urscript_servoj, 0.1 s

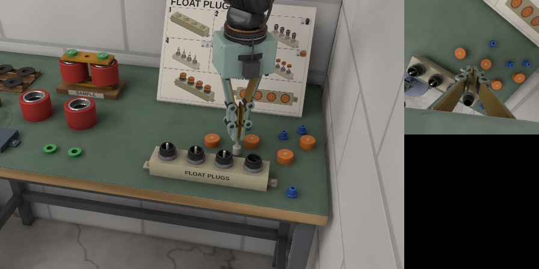R joints 34 52 81 0 47 -59, 786 -510 69, 0 0 -100, 42 -91 0, 4. Torso joints 163. Base. Camera -65 -571 661, 80 14 -58, 18 -98 2
servoj([0.5932, 0.9065, 1.4163, -0.0022, 0.8228, -1.0301])
rq_move(249)
set_torso([0.163])
set_base([0.000, 0.000, 0.0000])

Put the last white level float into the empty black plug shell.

servoj([0.6016, 0.8793, 1.4214, -0.0015, 0.8446, -1.0389])
rq_move(255)
set_base([0.000, 0.000, -0.0001])
